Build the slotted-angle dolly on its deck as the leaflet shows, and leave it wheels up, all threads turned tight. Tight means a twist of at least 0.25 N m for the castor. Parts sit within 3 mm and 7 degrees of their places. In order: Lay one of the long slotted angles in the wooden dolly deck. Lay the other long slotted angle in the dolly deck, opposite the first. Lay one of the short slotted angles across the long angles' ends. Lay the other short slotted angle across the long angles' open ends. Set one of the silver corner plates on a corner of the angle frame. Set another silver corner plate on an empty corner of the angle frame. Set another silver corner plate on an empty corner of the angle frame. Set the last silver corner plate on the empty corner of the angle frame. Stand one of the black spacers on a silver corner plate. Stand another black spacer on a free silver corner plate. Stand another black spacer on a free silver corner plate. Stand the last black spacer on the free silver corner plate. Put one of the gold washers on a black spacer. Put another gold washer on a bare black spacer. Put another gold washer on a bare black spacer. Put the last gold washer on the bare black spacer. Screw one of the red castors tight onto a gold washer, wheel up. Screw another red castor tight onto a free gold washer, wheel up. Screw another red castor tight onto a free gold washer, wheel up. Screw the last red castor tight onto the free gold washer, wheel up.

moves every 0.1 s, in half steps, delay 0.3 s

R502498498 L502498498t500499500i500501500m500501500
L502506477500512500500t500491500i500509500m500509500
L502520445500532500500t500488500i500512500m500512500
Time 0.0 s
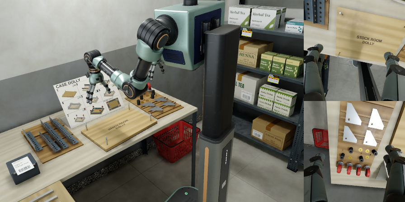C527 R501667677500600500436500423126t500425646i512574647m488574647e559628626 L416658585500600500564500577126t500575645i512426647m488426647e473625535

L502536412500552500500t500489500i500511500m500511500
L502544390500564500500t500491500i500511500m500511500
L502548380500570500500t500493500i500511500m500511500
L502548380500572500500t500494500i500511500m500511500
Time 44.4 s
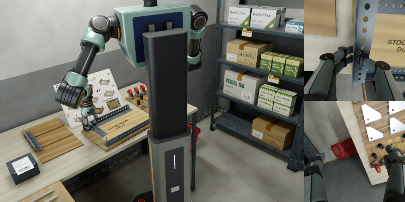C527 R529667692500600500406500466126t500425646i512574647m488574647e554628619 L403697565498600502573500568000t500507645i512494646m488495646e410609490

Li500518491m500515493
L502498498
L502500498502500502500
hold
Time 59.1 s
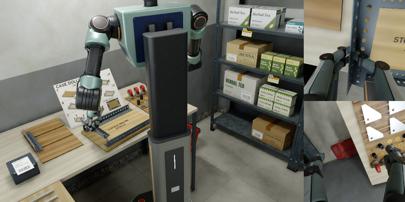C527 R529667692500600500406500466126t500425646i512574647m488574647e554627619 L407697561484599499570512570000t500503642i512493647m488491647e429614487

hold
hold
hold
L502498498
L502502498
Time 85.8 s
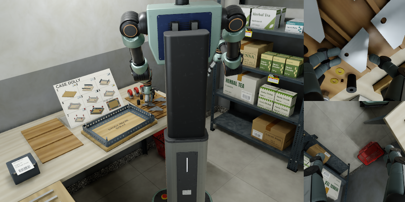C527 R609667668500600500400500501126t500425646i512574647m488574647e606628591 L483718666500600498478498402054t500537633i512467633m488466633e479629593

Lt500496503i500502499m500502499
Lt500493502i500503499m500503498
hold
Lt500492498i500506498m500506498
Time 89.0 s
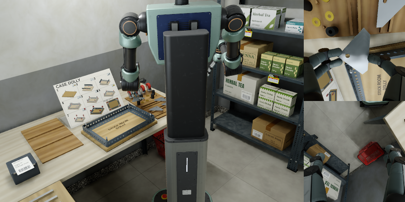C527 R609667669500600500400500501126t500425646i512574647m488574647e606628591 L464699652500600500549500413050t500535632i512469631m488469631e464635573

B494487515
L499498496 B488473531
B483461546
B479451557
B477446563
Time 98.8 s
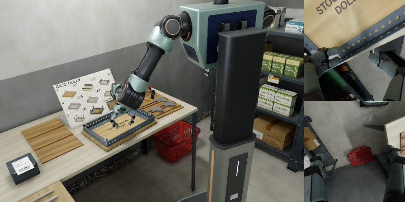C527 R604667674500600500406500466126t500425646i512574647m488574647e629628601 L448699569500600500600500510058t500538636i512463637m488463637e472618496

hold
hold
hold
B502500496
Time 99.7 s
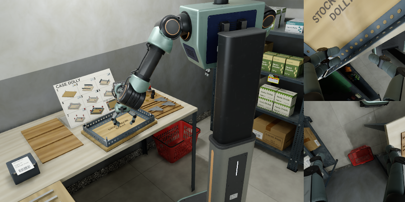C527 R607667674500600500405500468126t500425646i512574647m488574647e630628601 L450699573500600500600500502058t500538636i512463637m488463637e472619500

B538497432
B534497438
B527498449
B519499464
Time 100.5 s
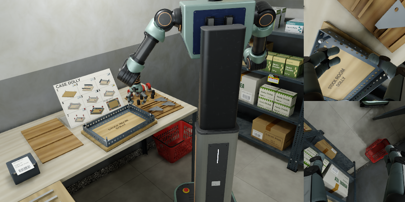C527 R647668684500600499400500500126t500425646i512574647m488574647e646628605 L467699637500600499595500470058t500538636i512463637m488463637e464619559

hold
hold
hold
hold
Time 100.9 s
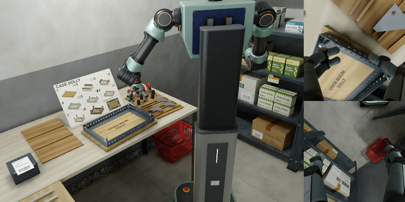C527 R648667682500600500400500500126t500425646i512574647m488574647e646628606 L467699637500600500595500469058t500538636i512463637m488463637e464619561

hold
hold
hold
L517502503500524500500
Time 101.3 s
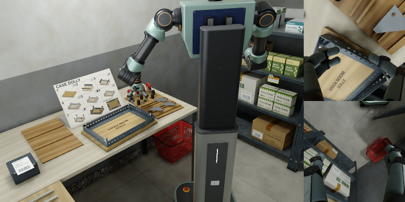C527 R648667684500600500400500500126t500425646i512574647m488574647e646628606 L467699638500600500595500469058t500538636i512463637m488463637e464619561

L534508510500550500500
L548514516500570500500
L554516517500580500500
L558516516500584500500
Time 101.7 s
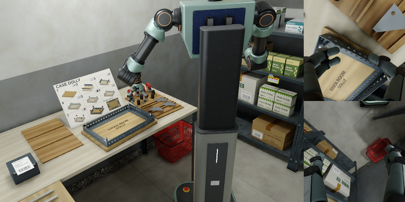C527 R648667683500600500400500500126t500425646i512574647m488574647e646628606 L468699638500600500593500463058t500538636i512463637m488463637e465620561

L560514515500588500500
L558516516500590500500
L556516516500588500500
L554516515500582500500
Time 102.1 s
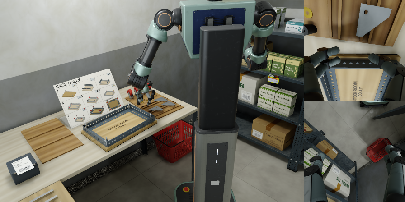C527 R648667683500600500400500500126t500425646i512574647m488574647e646628606 L479703642500600499560499420058t500538636i512463637m488463637e477627564

L549514513500574500500
L534518508500552500500
L519520505500530500500
L506514499500512500500
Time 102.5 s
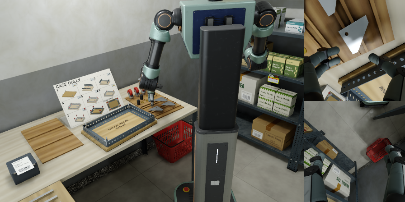C527 R648667683500600500400500500126t500425646i512574647m488574647e646628606 L492707646500600499495499400058t500538636i512463637m488463637e493634568

hold
L500500498
hold
L502502500
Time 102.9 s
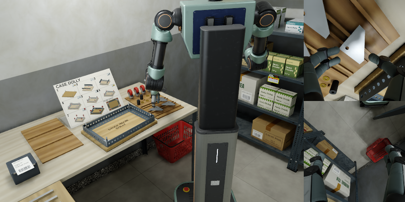C527 R648667683500600500400500500126t500425646i512574647m488574647e646628606 L496710647499600499475499403058t500538636i512463637m488463637e496635570

L502516500
L504534501502502500500
L504538501
L502532500
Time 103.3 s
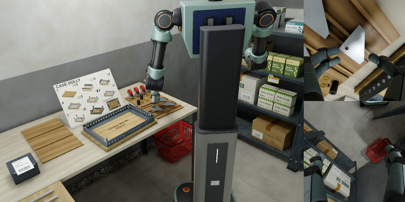C527 R648667683500600500400500500126t500425646i512574647m488574647e646628606 L496711647499600499475499403058t500538636i512463637m488463637e497635570

L500518498
Lt500499501
hold
Lt500499502
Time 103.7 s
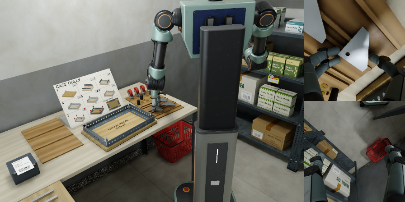C527 R648667683500600500400500500126t500425646i512574647m488574647e646627606 L496717648500600500474500403058t500539635i512464636m488463637e499635572

Lt500497499i500504495m500504494
Lt500494495i500505495m500505494
Li500505495m500505495
Lt500495497i500505498m500505498
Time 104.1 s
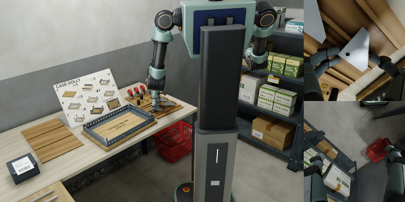C527 R648667683500600500400500500126t500425646i512574647m488574647e646627606 L496717648500600500474500403058t500539635i512464636m488464637e499635572

Li500500499
Lt500499504i500501500m500501500
Lt500495503i500502499m500502499
Lt500494503i500504500m500504499
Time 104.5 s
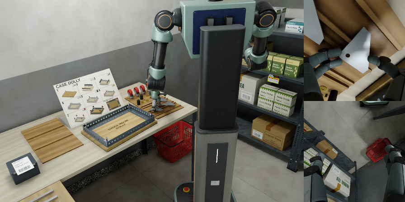C527 R648667683500600500400500500126t500425646i512574647m488574647e646628606 L496718647499600499475499403050t500535630i512468631m488468631e499635572

Lt500494501
Lt500492498i500507499m500506498
Li500507498
hold
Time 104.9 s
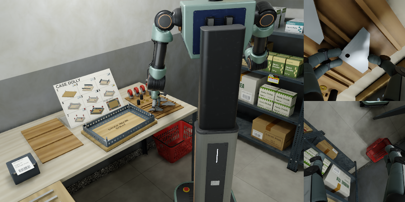C527 R648667683500600500400500500126t500425646i512574647m488574647e646628606 L496718647499600499474499403050t500535632i512468631m488469631e499635572

hold
Lt500493498i500506498
L500502500t500494499i500505499m500504499
Lt500495499i500504499
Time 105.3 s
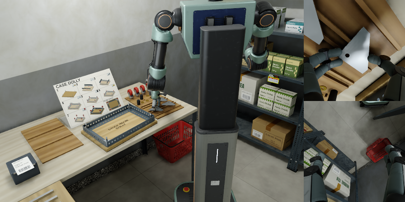C527 R648667683500600500400500500126t500425646i512574647m488574647e646628606 L496718647499600499474499403049t500535631i512469631m488470631e499635572

L500498500t500496500m500503499
L500494498i500503499
L500486498
L500464498m500502499
L497444494500498500500t500497499
L483432487500492500500
L465436476500484498500
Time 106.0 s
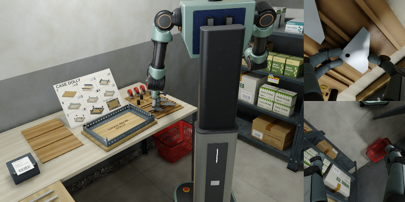C527 R648667683500600500400500500126t500425646i512574647m488574647e646628606 L496717648500600499474499403049t500535632i512469631m488470631e499635572

L433458455500470500500m500502500
L406482440500456500500
L394494432500450500500
L394496432500452500500i500502499
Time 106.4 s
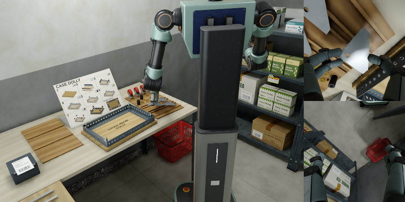C527 R648667683500600500400500500126t500425646i512574647m488574647e646628606 L491703644500600500483500402049t500535632i512469631m488470630e487631564

L394496430500452500500
L396494430500450500500
L398494431500450500500
L396494432500450500500
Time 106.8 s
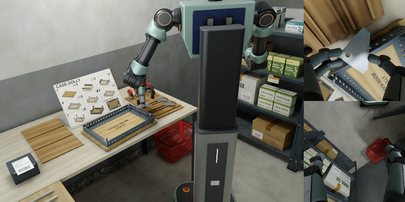C527 R648667683500600500400500500126t500425646i512574647m488574647e646628606 L472702632500600499513500401049t500535632i512469631m488470631e468620556

L394494432500450500500
L394494432500450500500
L394492430500450500500
L396492432500452500500
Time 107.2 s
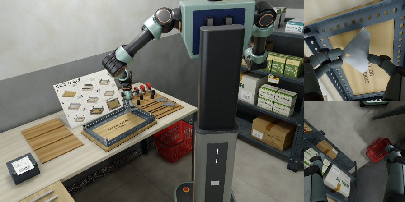C527 R648667683500600500400500500126t500425646i512574647m488574647e646628606 L450702618500600499548499412049t500535632i512469631m488470631e447598552

L396492430500450502500
L396494430500450502500
L398494431500452502500
L398494429500450500500
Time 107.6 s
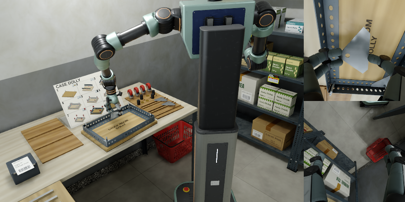C527 R648667683500600500400500500126t500425646i512574647m488574647e646628606 L424701602501600499579499439049t500535632i512469631m488470631e436575559

L404494434502454500500
L414494443502460500500
L439500458500470502500
L465506474498480502500
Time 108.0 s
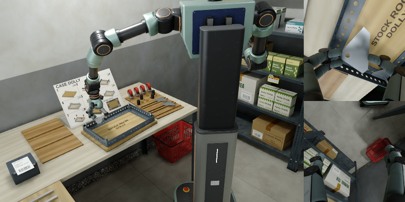C527 R648667683500600500400500500126t500425646i512574647m488574647e646628606 L405700589500600499594500466049t500535632i512469631m488470631e436576557

L488504488
L497500494500498500500
hold
hold
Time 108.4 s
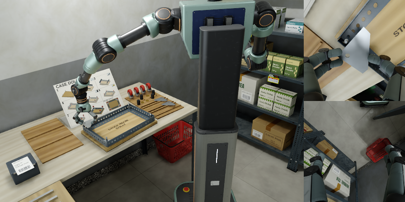C527 R648667683500600500400500500126t500425646i512574647m488574647e646627606 L391701580500600500599500488049t500535632i512469631m488470631e440584555

L505500515500502502500
L506500531
L506500533500502500500
L505500528500502500500
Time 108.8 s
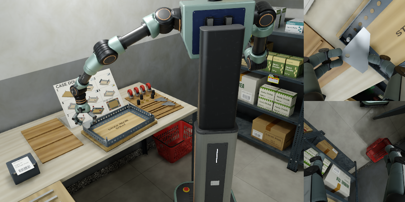C527 R648667683500600500400500500126t500425646i512574647m488574647e646627606 L390701580500600500599500489049t500535632i512469631m488470631e440585555

L503502514
L503502504
hold
hold
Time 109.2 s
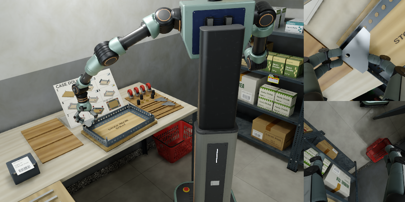C527 R648667683500600500400500500126t500425646i512574647m488574647e646628606 L391702586500600500599500488049t500535632i512469631m488470631e441588557

L502498498
hold
hold
hold
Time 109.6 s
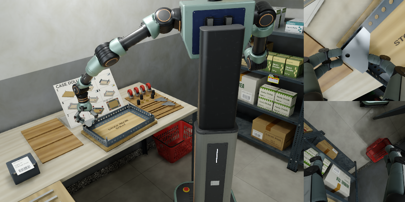C527 R648667683500600500400500500126t500425646i512574647m488574647e646628606 L391702587500600500599500488049t500535632i512469631m488470631e441589557

L502498498
L500500498
L500504498
L502506498
L504506497
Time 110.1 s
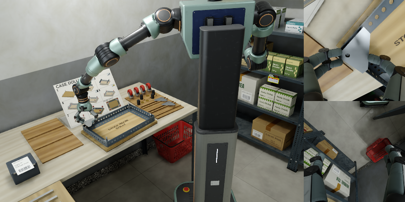C527 R648667683500600500400500500126t500425646i512574647m488574647e646628606 L391703587500600500599500488049t500535632i512469631m488470631e441589557

L504508497
L502508500
L502508498
L502506498
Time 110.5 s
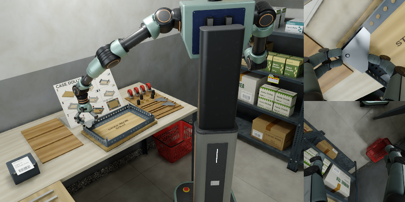C527 R648667683500600500400500500126t500425646i512574647m488574647e646628606 L391704587500600500599500488049t500535632i512469631m488470631e442592558

L502508498
hold
hold
hold
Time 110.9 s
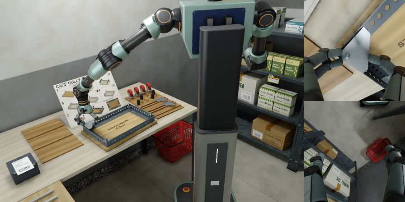C527 R648667683500600500400500500126t500425646i512574647m488574647e646628606 L391707587500600500599500488049t500535632i512469631m488470631e444595559

L498496500500490500500i500502500m500501500
L496494501500480500500t500498500i500499503m500498503
L496494501500484502500t500501503i500495506m500495506
L498494498500494502500t500502504i500493506m500493506
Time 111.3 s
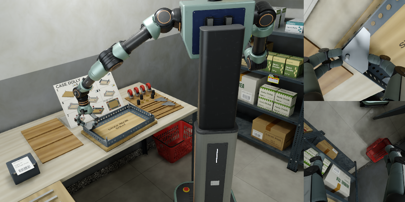C527 R648667683500600500400500500126t500425646i512574647m488574647e646628606 L391708587500600500599500488049t500535632i512469631m488470631e444596560

L502492498t500502503
L506490497t500501501
hold
L506496497
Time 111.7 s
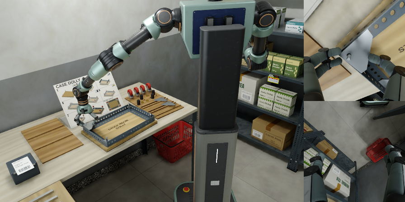C527 R648667683500600500400500500126t500425646i512574647m488574647e646628606 L390707587499600500600501497054t500537635i512465636m488466635e444596560

hold
hold
L502468500
L508442509500504500500
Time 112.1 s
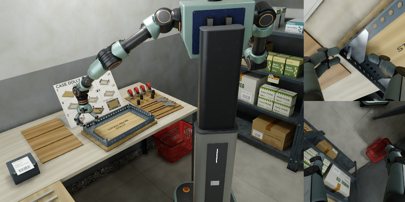C527 R648667683500600500400500500126t500425646i512574647m488574647e646628606 L391706587500600500600500497057t500537636i512463637m488463637e444594559

L535448536500518500500
L565476567500530498500
L581496589500538498500
L587504596500542500500
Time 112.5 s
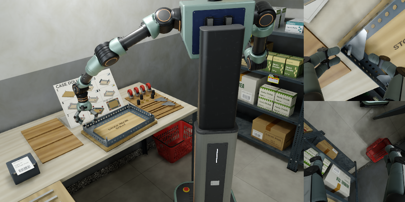C527 R648667683500600500400500500126t500425646i512574647m488574647e646627606 L391700588499600500600501496057t500537636i512463637m488463637e440586557

L586508594500542500500
L587506598502544500500
L587506596502544500500
L586508594500544500500
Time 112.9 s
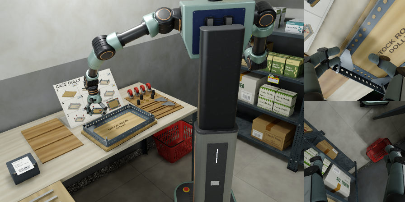C527 R648667683500600500400500500126t500425646i512574647m488574647e646628606 L406698605500600500596500471057t500537636i512463637m488463637e438582560

L587508596500542500500
L589508597500544500500
L594508592500544500500
L601508585500544500500
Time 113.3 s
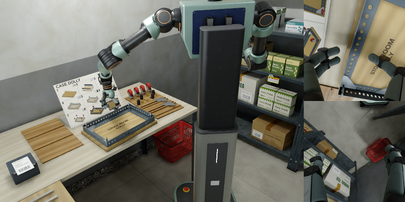C527 R648667683500600500400500500126t500425646i512574647m488574647e646628606 L424700625500600500582500442057t500537636i512463637m488463637e445597562

L606506576500544500500
L610506567500544500500
L616508566500544500500
L613510563500542500500
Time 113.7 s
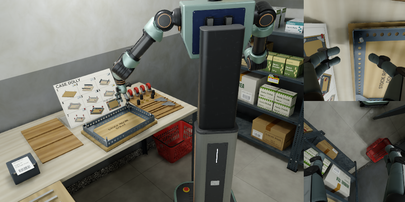C527 R648667683500600500400500500126t500425646i512574647m488574647e646628606 L444703645500600500559500419057t500537636i512463637m488463637e459616572

L613508563500542500500
L611508563500544500500
L611508563500544500500
L613508563500542500500
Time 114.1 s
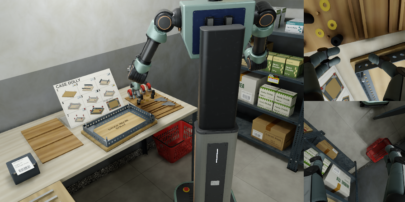C527 R648667683500600500400500500126t500425646i512574647m488574647e646628606 L467705660500600499530499405057t500537636i512463637m488463637e477627584

L606506558500540502500
L597508553502538500500
L570514538502526500500
L538518519500514500500
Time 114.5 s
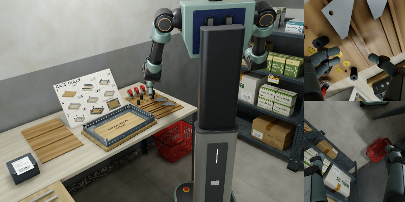C527 R648667683500600500400500500126t500425646i512574647m488574647e646628606 L493707676500600499496499400057t500537636i512463637m488463637e501631600

L513512506500506500500
hold
hold
hold
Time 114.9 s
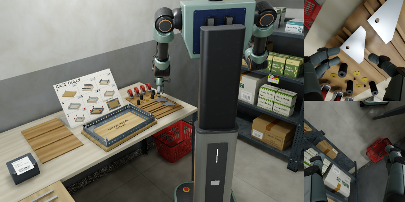C527 R648668683500600500400500500126t500425646i512574647m488574647e646628606 L506710683499600499479499402057t500537636i512463637m488463637e508629606

hold
hold
L498500498
hold
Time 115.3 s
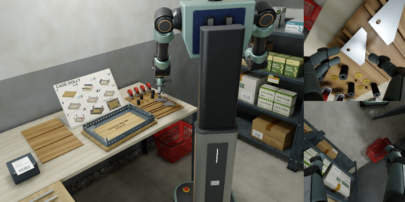C527 R648667683500600500400500500126t500425646i512574647m488574647e646628606 L506710683499600499478499402057t500537636i512463637m488463637e509629607

hold
hold
L499516496500498500500
R500498498 L499536496
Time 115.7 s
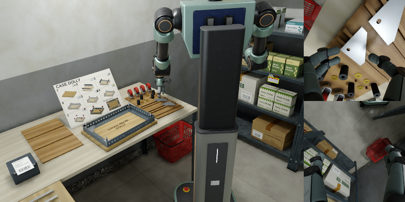C527 R648667683500600500400500500126t500425646i512574647m488574647e646628606 L506711683499600499478499402057t500537636i512463637m488463637e508629607

L499540496500498500500
L500528498
L500514498
Lt500500501
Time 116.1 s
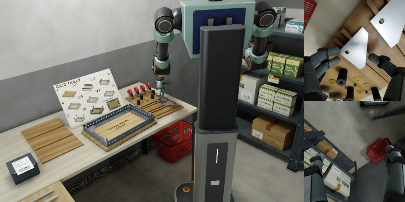C527 R648667683500600500400500500126t500425646i512574647m488574647e646628606 L506716683499600499479499402057t500537636i512463637m488463637e509628608

Lt500500502
L500510498
Lt500501503
hold
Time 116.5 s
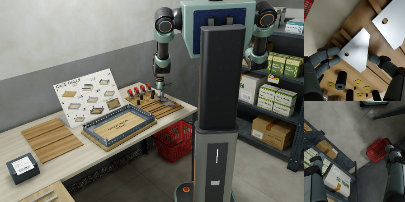C527 R648667683500600500400500500126t500425646i512574647m488574647e646628606 L506717683499600499480498402057t500537634i512463637m488463637e509627611

Lt500498500i500504494m500504494
Lt500494495i500505493m500505493
Li500501498m500505494
Li500500502m500505498
hold
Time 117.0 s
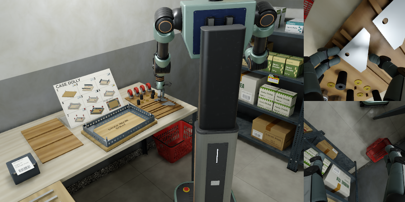C527 R648667683500600500400500500126t500425646i512574647m488574647e646628606 L506717683499600498480498402057t500538634i512464636m488464636e509627611

Lm500499500
Lt500501504i500504498m500501499
Lt500498503i500507497m500503499
Lt500496503i500509497m500505499
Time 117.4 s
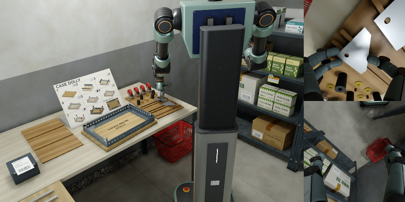C527 R648667683500600500400500500126t500425646i512574647m488574647e646628606 L506719683499600499480499402050t500533629i512463635m488469631e509627611

Lt500495501i500507498
Lt500494499i500508497m500505499
Lt500494498
hold
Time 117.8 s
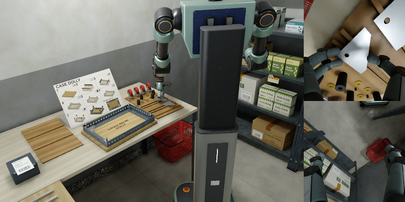C527 R648667683500600500400500500126t500425646i512574647m488574647e646628606 L506718683499600499480499402050t500534632i512465634m488470630e509627611

hold
hold
Lt500495499i500506498m500504499
Lt500496499i500505498
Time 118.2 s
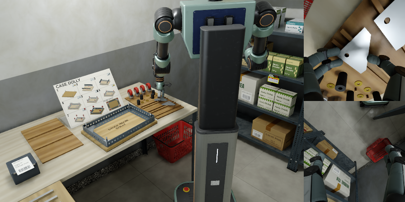C527 R648667683500600500400500500126t500425646i512574647m488574647e646628606 L506718683499600499480499402049t500533631i512465633m488470631e509627611

L501500496t500497499m500503499
L501498496i500504499m500503500
L501494496t500498500
L499484494m500502500
L494464491i500503499
L481446483t500499500i500503498m500503499
